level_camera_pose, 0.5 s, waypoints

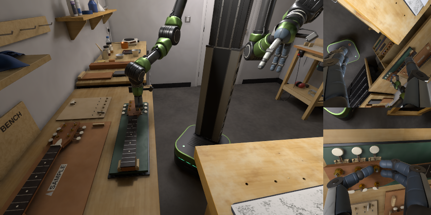R -134 504 743, 2 99 -15, 15 -15 -98, 12, tips 0 -15 129, 12 13 131, -12 14 130. L 397 208 573, -24 96 -17, -78 -29 -56, 126, tips 0 75 145, 12 -74 147, -12 -74 147. Base. Camera 557, -1 56 83, 100 2 0
R467626436502599485515485402012t500500500i500500500m500500500 L599552393476596483422471444126t500500500i500500500m500500500 B500500500

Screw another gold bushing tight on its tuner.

R466626438515599499599485494012t500500501m500501500
